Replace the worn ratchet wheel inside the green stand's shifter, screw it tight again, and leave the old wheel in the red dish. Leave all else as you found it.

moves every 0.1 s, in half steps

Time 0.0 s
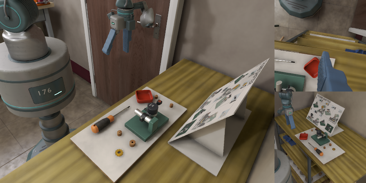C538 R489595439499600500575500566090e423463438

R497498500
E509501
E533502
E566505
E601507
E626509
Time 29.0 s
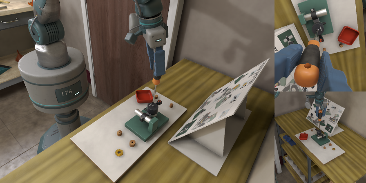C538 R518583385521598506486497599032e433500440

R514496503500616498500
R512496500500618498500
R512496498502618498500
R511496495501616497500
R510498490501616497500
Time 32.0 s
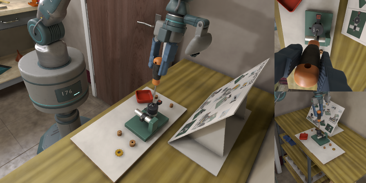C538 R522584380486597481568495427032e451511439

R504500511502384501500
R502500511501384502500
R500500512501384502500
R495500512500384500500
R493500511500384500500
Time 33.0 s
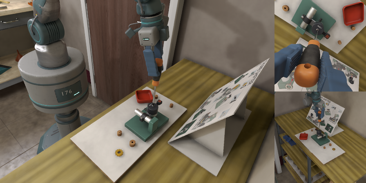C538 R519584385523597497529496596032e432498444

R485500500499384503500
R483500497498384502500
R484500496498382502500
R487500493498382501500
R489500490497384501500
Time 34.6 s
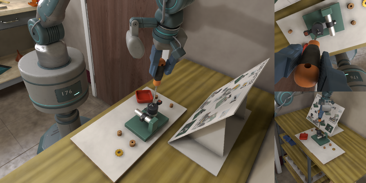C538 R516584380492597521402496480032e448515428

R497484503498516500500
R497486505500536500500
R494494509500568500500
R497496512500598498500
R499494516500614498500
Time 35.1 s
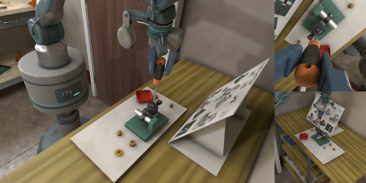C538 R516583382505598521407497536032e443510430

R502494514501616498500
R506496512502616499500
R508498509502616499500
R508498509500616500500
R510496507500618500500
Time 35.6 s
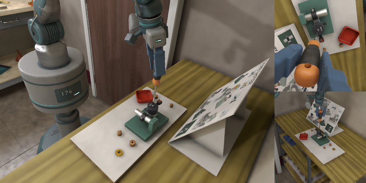C538 R518583385521598506486497599032e433500439

R513494505501618498500
R512496500502616498500
R512496498502616498500
R510496494499616498500
R509496492499616498500
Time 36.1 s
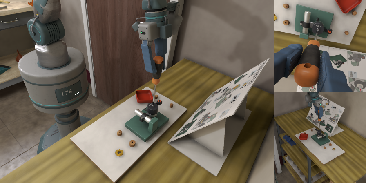C538 R521582384516597484579497561032e433498446

R505498491501618499500
R503498488501618498500
R500498487501618498500
R498498488500618498500
R495498488500618500500
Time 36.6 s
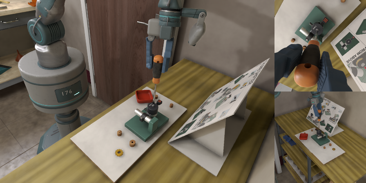C538 R522583381495598478591496460032e444504444

R490498488500616500500
R487498489500616500500
R484496490499616499500
R485498494500612500500
R488498497500586500500
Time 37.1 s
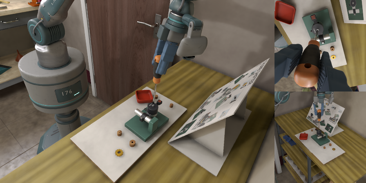C538 R520583378479597494513496401032e453515435

R492498498500554500500
R494496501500526500500
hold
hold
hold
R496500500
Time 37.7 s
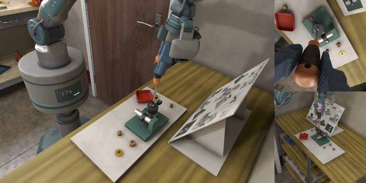C538 R519583378478597497496496400032e455517433

R496504498
R496508498
R498508500500498500500
R498504500498484500500
R500502502498464500500
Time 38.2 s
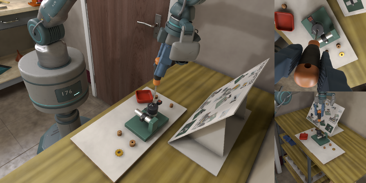C538 R520584378478597496500496400032e455517433

R504502504498432500500
R508502505500402500500
R508502508500386500500
R507502510500382500500
R504502511500382500500
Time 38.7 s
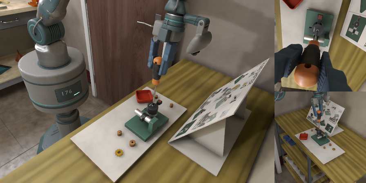C538 R522584380488597480575496434032e448508441

R502502511501382502500
R500502512501382502500
R495502512500384500500
R491500511500384500500
R490502511500384500500
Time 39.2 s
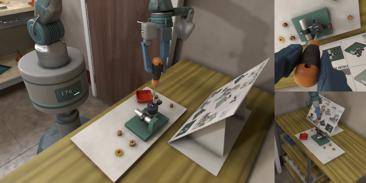C538 R522584383512597480594496534032e436499446

R488502509499386502500
R489502507499388502500
R487502504499386501500
R485502503498384501500
R485502500498384501500
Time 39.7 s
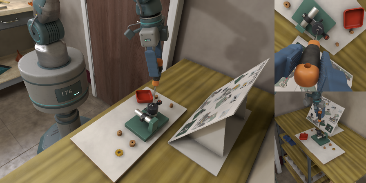C538 R519584385523597500518496598032e432498442

R485502497498384502500
R486502496498384502500
R487502493496384501500
R489502490496384500500
R491502488497382500500
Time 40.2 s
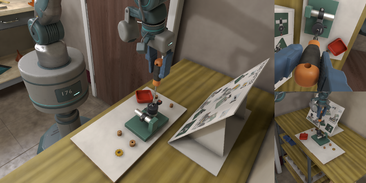C538 R516584383511597520423496564032e439506433

R494502487497382500500
R496502488497388499500
R500502492498412499500
R500502494498442500500
R498502498498472500500
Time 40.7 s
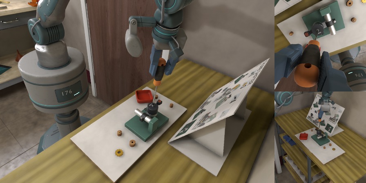C538 R516584380492597522401496484032e448515428

hold
hold
hold
R498494500
R498488500498504500500
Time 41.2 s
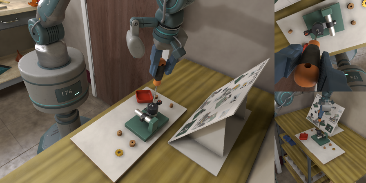C538 R516584380492597521402496480032e449515427

R498486502498516500500
R495488505498536500500
R494492511500570498500
R497496514502598498500
R499494514502612498500
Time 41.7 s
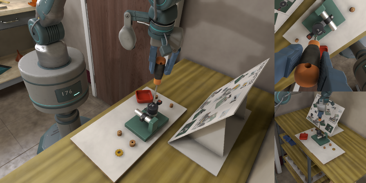C538 R516582382502597522404496526032e443510430

R501496512500616500500
R504496512500618500500
R507496512502616499500
R508496509501616498500
R510496507500616500500
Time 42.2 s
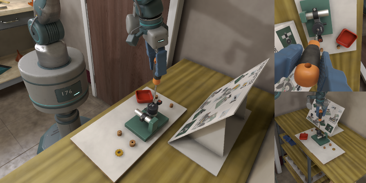C538 R518582384521597509476496597032e433500439

R511496505500616498500
R512496500500618498500
R512496498500618498500
R511496495500616500500
R507498493502616499500
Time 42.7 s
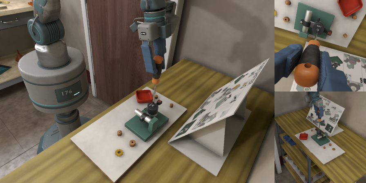C538 R521582384517597486573497569032e433498446

R505498491500618497500
R502496489499618497500
R500496487501616498500
R498498488500616498500
R495498486500618500500
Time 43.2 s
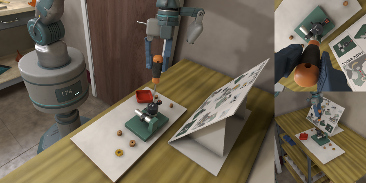C538 R522582381497597478595496470032e443504444

R492498488500618500500
R490498490500618500500
R486498491499616499500
R485496494498612499500
R488496497500586500500
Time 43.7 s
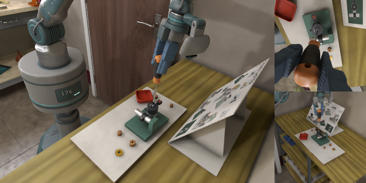C538 R520582378479597491521496402032e453515436

R490498500500554500500
R494498502500524500500
R496498502500508500500
hold
hold
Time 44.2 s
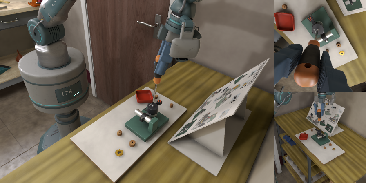C538 R520582378477597497496496400032e455517433

R496500500
R496504500
R498506500
R498508502500498500500
R498504502500484500500
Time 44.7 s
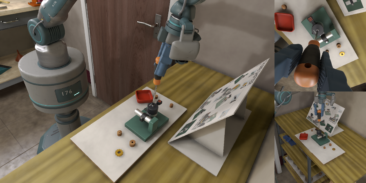C538 R520584378477597497496496400032e455517433

R500502502500464500500
R504500504500432500500
R507500507500402500500
R506500508500386500500
R505500509500382500500
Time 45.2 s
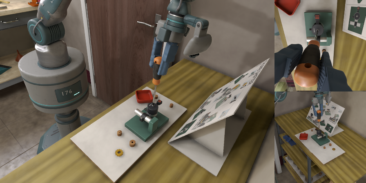C538 R521584380484597483560495420032e451510440

R503500510502384501500
R501500510501384502500
R499500512501384502500
R495500512500384500500
R493500511500384500500
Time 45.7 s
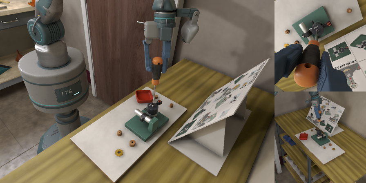C538 R522584383507597478599496513032e439501446

R491500509500384500500
R489500507499386502500
R489500507499388502500
R487500504499386501500
R485500503498384501500
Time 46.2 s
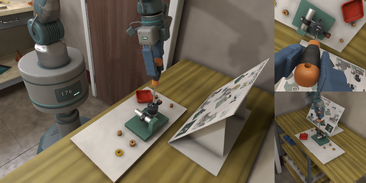C538 R520584385522597495539496592032e432498444

R485500500498384501500
R485500497498384500500
R488502494498384502500
R489502493498382501500
R491502491496382500500
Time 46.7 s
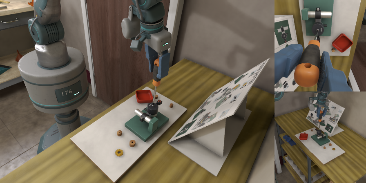C538 R517584383515597518439495579032e437504434

R492502488497384500500
R495502488497384500500
R498502488497386499500
R500502492498412499500
R500502496498444498500
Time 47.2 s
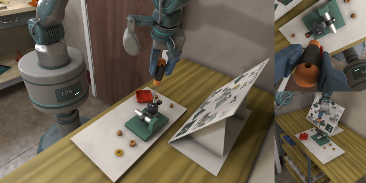C538 R516584380494597523400496492032e448515428

R498502498498472500500
R498502500498490500500
hold
hold
R498494500
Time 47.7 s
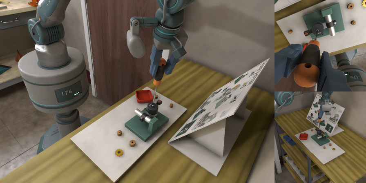C538 R516584380492597521402496480032e449516427

R498488500498504500500
R498486502498516500500
R495488505498536498500
R494492509500570498500
R495494514502598498500
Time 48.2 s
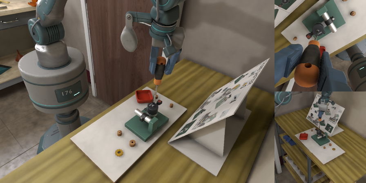C538 R516582381500598522401496517032e445512429

R499494514502612500500
R502496514500616500500
R504496512500618500500
R507496512502616499500
R508496509501616498500
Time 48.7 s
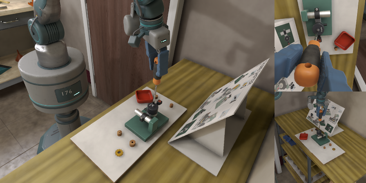C538 R517582384520597511466496594032e435502437

R510496507500616500500
R511496505500616500500
R510496502500616498500
R510496498500616498500
R509496496499614498500
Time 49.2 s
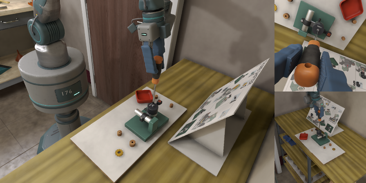C538 R520582384519597488565497576032e432497445

R510498493501614497500
R508498491501616499500
R504496490501616498500
R500496487500616500500
R498496488500616498500
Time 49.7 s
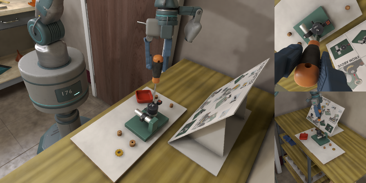C538 R522582382500598478598496482032e441502445

R495498488500618498500
R493498490499618498500
R490498490500618500500
R487498490500616500500
R486498492500612500500
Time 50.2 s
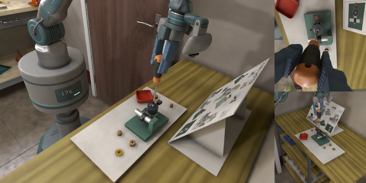C538 R521582379481598489533496406032e452513437

R486496496500588500500
R490498500500558500500
R494496501500528500500
R496498502
hold
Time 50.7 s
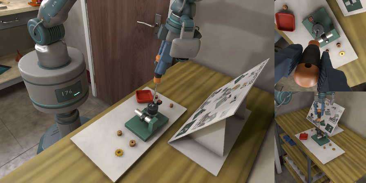C538 R520582379478597497496496400032e455517433

R496498500500500500500
R498496500
hold
hold
R496500500
R496504500
